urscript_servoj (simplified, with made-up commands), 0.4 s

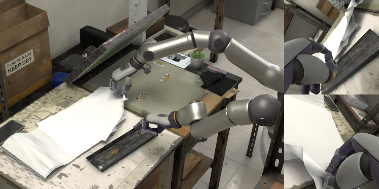R joints 10 50 58 -7 32 -16, 713 -379 64, 2 6 -100, 100 8 3, 0, tips 16 36 138, 22 49 130, 5 54 133, -13 61 134. L joints -20 46 105 -151 21 112, 619 -52 95, 39 11 -92, -71 66 -22, 0, tips 36 -86 104, 29 -124 133, 5 -28 83, -11 -25 77. Camera 771 1292 1321, -7 -80 -60, -100 6 4
right: servoj([0.1695, 0.8769, 1.0199, -0.1291, 0.5541, -0.2712])
right: rq_move(255)
right: set_thumb([0.016, 0.036, 0.138])
right: set_index([0.022, 0.049, 0.130])
right: set_middle([0.005, 0.054, 0.133])
right: set_ring([-0.013, 0.061, 0.134])
left: servoj([-0.3468, 0.7981, 1.8348, -2.6417, 0.3581, 1.9518])
left: rq_move(255)
left: set_thumb([0.036, -0.086, 0.104])
left: set_index([0.029, -0.124, 0.133])
left: set_middle([0.005, -0.028, 0.083])
left: set_ring([-0.011, -0.025, 0.077])

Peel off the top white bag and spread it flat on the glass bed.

right: servoj([0.3020, 0.7904, 1.0934, 0.0149, 0.5607, -0.4587])
right: set_thumb([0.017, 0.041, 0.137])
right: set_index([0.022, 0.044, 0.127])
right: set_middle([0.005, 0.052, 0.133])
right: set_ring([-0.013, 0.060, 0.133])
left: servoj([-0.2779, 0.5560, 2.0395, -2.5533, 0.3151, 1.9134])
left: set_thumb([0.037, -0.086, 0.104])
left: set_index([0.029, -0.123, 0.133])
left: set_middle([0.005, -0.027, 0.083])
